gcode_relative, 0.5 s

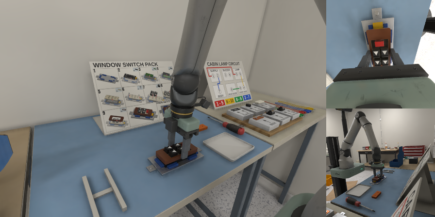R 424 2 38, 0 0 -100, -100 0 0, 56. Camera 91 307 346, 76 -54 -36, -56 -82 6

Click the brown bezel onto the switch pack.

G91 G1 X0.1 Y0.0 Z-0.9 A-0.3 B0.1 C0.0 S70.8
